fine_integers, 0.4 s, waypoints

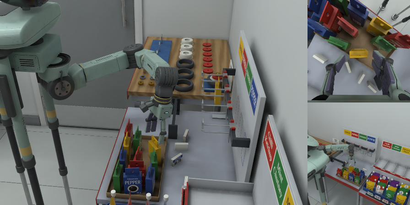R 644 -115 137, -14 -9 -99, -56 83 0, 74. Base. Camera 767 -1146 918, -11 85 -52, 99 12 0
64427,-11494,13684,8750,-28449,698,7392,0,0,0

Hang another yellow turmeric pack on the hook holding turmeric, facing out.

64504,-11358,8895,8756,-28439,720,7394,-17,-7,1
